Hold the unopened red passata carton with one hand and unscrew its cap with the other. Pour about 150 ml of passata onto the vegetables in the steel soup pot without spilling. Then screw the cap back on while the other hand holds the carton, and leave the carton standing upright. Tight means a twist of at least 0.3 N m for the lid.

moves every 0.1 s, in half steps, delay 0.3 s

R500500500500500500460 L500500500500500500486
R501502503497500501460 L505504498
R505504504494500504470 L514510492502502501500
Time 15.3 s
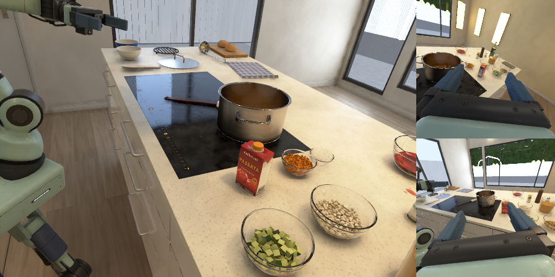C531 R425535336568507573573487433094e311531308 L441535448590508458459488410094e333526422

R513510511488500508500 L530522484504504501500
R520516516482500514500 L549534472505506504500
R527522523475500520500 L568548462505508504500
R534526528467500524500 L585560451507510505500
R538530530464502527500 L595568447507512505500
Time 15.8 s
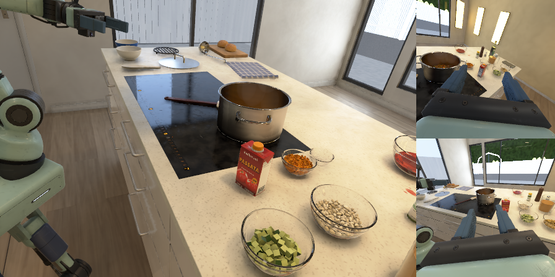C531 R426536337568512572573486433046e312531308 L444537447590509457458489410080e334525423

R539532532461502528500 L601570444509512505500
R539532532461502528500 L601572443509512505500
R537532531461500528500 L601572443509512505500
R537530531461500528500 L600572442509512505500e617476547
R536530529461500528500 L601572443509512505500
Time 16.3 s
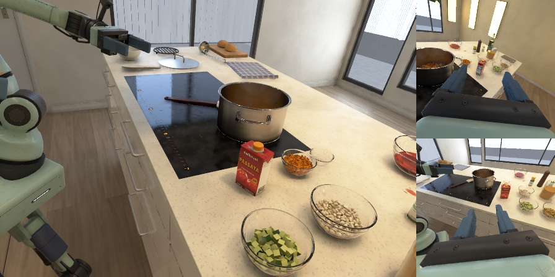C531 R432541343564539566575484436046e320524313 L461549437586514451452492413080e345520433

R538530530461500528500 L601572443510512506500
R537530527461500528500 L601572443510512506500
R536530529461500530500 L601572444509512505500
R534528528461502530500 L601572444509512505500
R534528528461502528500 L601570444509512505500
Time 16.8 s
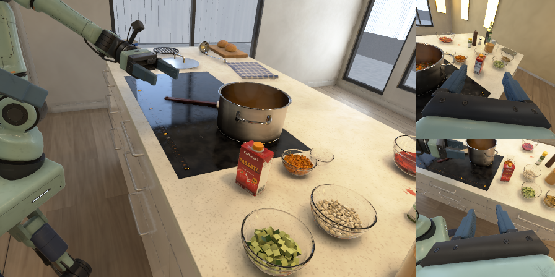C531 R440548349554567551579482441046e332519317 L482564426581521445444495417080e368515444

R535526526461502528500 L603570445509512505500
R535526526461500528500 L603570445509512505500
R535524526461500528500 L603572445509512505500
R533524526462500526500 L603572443509512505500
R530520522465502523500 L601572444509512505500
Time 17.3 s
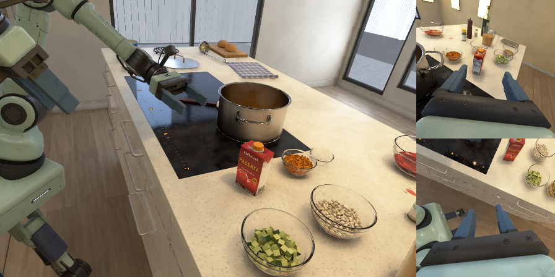C531 R447553355539587530582482446046e351518318 L502578415574528439437497422080e394518449

R523516518471502519500 L595566447509512505500
R517512513480500514500 L586560454507510505500
R510508508488500508500 L572548463507508503500
R505504504494500504500 L551536473
L532520484
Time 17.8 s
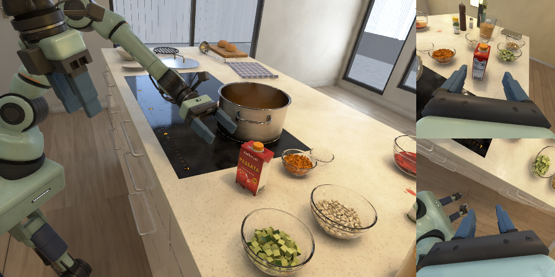C531 R453557359523597507585483450046e373521324 L522592404567535434430499428080e419529449

L516510493502500501500
hold
L502500501
hold
hold
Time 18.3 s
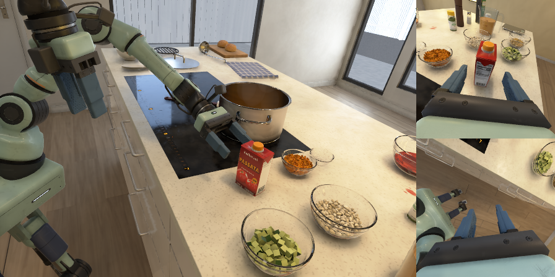C531 R454558360521598503585484450046e377522326 L531598400565537434428500430080e430536447

hold
L500500500
L505506498500502500500
L512512492
L525524480500504500500
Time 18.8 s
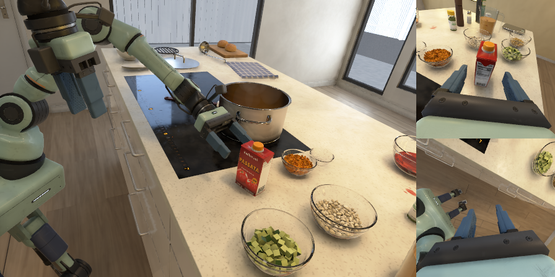C531 R454558360521598503585484450046e377522326 L531598400565538434428500430080e430536447

L536534469
L542544456
L547548451500502500500
L543542454
L536534462
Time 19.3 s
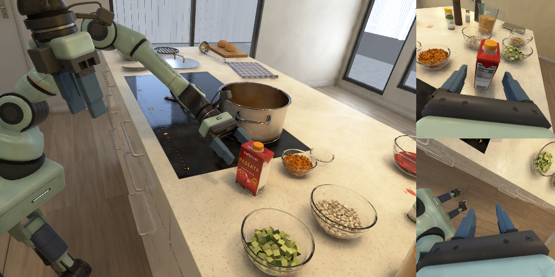C531 R454558360521598503585484450046e377522326 L535602397563538432427500432080e434540446

L523522473
L515514484
L507508492
hold
hold
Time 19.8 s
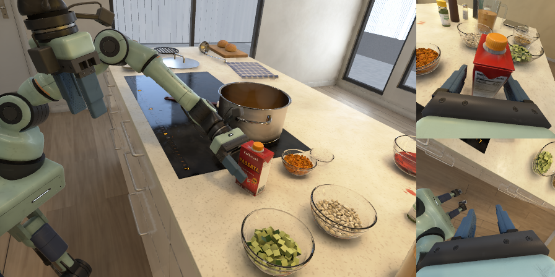C531 R454558360521598503585484450046e377522326 L543609389563538432427500432080e442549441

L500500500500500500493
hold
hold
L500500500500500500493
hold
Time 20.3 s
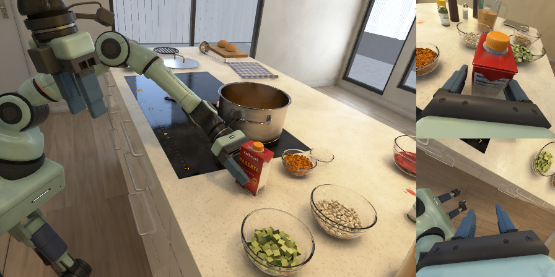C531 R454558360521598503585484450046e377522326 L543610388563538432427500432073e443550441

L500500500500500500493
hold
L500500500500500500493
hold
L500500500500500500493
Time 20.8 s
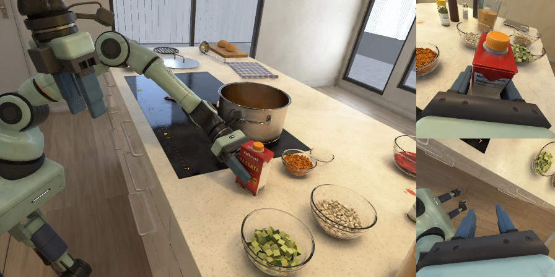C531 R454558360521598503585484450046e377522326 L543610388563538432427500432059e443550441

hold
L500500500500500500493
L500500500500500500504
hold
hold
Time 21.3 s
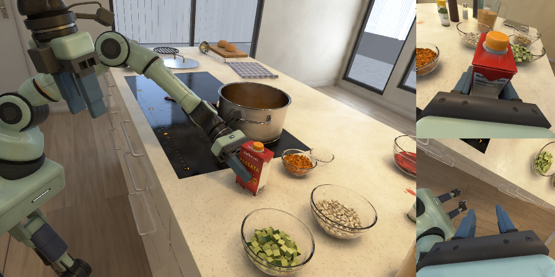C531 R454558360521598503585484450046e377522326 L543610388563538432427500432051e443550441

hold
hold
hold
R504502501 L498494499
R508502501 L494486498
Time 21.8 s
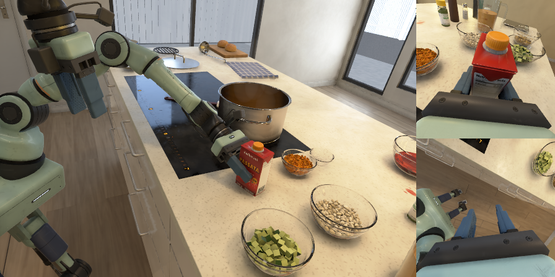C531 R454558360521598503585484450046e377522326 L543610388563538432427500432051e443550441

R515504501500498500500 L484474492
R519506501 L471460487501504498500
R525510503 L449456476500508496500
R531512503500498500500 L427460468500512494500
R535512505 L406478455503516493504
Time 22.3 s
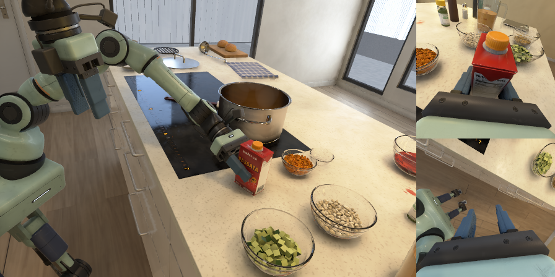C531 R455558360521598503585484451046e378522327 L542609388563538432427500432051e442549441

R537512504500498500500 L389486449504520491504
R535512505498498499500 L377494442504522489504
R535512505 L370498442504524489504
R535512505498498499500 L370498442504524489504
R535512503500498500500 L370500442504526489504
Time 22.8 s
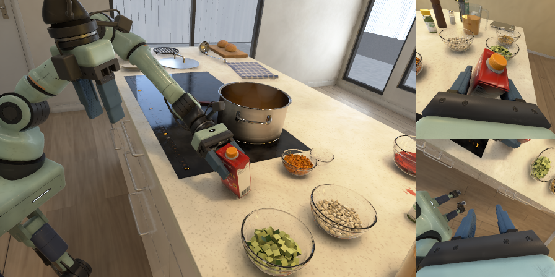C531 R462561361520598504586484452046e384524329 L526602380559536427421505439060e434539443

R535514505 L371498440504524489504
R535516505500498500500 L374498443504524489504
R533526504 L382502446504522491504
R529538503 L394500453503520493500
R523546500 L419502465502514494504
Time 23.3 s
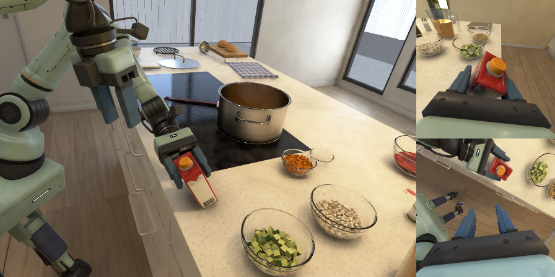C531 R469563362520598503587484453046e390528332 L501601368549533420413515453062e425531443

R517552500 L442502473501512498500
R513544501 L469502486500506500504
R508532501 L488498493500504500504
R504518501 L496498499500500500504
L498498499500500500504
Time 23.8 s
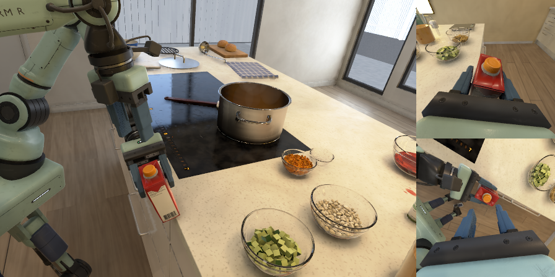C531 R474571362520598503587484453046e395531333 L483602360542533415409520463054e420528443

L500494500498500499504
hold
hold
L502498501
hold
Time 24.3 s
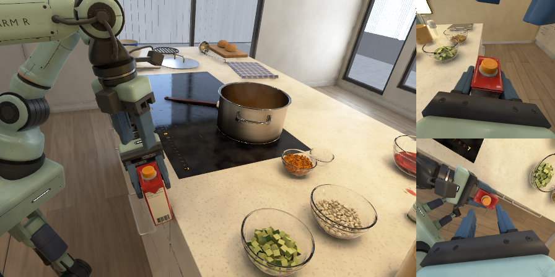C531 R474574363520598503587484453046e395531332 L482602359541533415409520464051e420527443

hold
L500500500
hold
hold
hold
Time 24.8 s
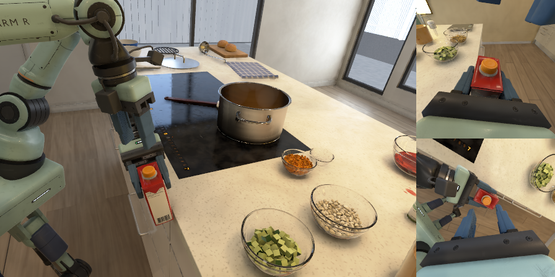C531 R475574363520598503587484453046e395531332 L482602359541532415409520464051e420527443

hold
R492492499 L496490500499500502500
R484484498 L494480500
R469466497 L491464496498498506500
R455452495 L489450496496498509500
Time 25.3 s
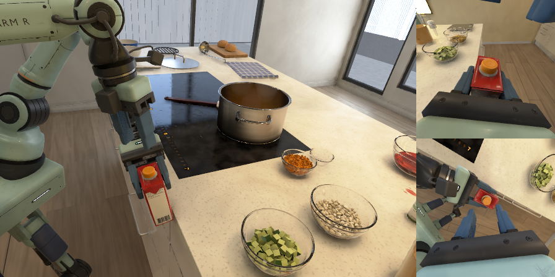C531 R475574363520598503587484453046e395531332 L482602359541532415409520464051e420528443

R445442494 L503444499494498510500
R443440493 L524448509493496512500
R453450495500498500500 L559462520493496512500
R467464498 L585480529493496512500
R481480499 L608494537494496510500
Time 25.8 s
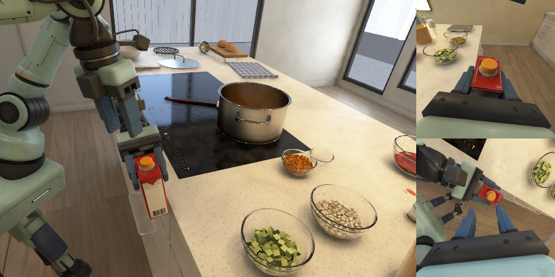C531 R467566362521598503587483453046e390528331 L481595359540533414408514463051e415525443

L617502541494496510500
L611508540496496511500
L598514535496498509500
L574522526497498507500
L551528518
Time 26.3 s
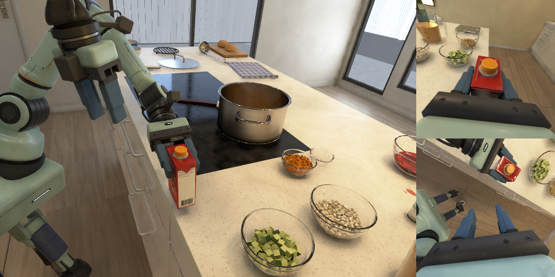C531 R462561361520598503587483454046e384525329 L499592365539532414408505460051e421528444

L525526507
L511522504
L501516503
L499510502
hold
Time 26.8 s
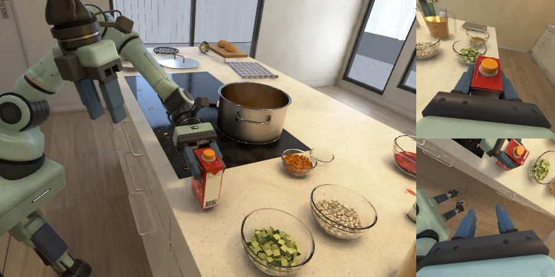C531 R462561361520598503587483454046e384525329 L512597369538533414409500459051e431536443

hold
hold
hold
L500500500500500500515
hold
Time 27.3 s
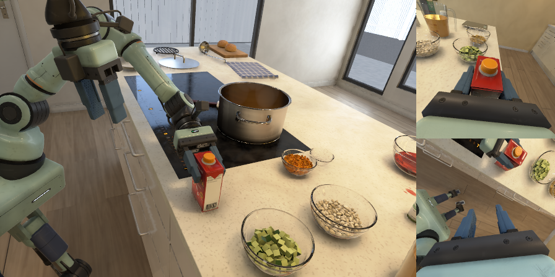C531 R462561361520598503587483454046e384525329 L512599370539533414409500459051e432537443

hold
hold
L500506500
L500510500
L500520500502500501500
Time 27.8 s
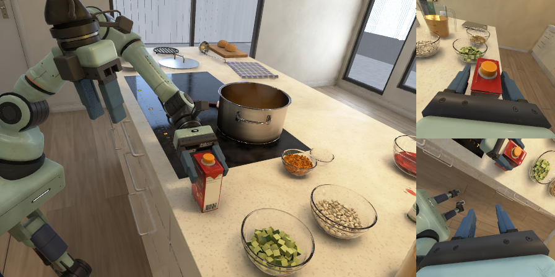C531 R462561361520598503587483454046e384525329 L512598369539533414409500459066e432537443

L499532502504500501500
L499542502506500502500
L499548502507500503500
L499544502
L500536500506500502500
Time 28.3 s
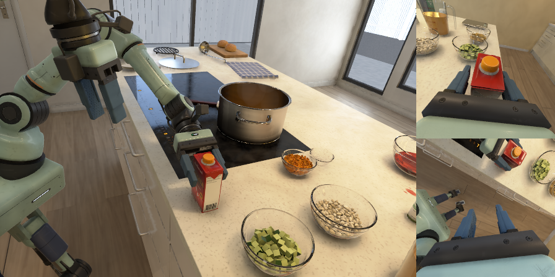C531 R462561361520598503587483454046e384525329 L512602369538534414409500459066e433538443

L500522500
L500512500
hold
hold
hold
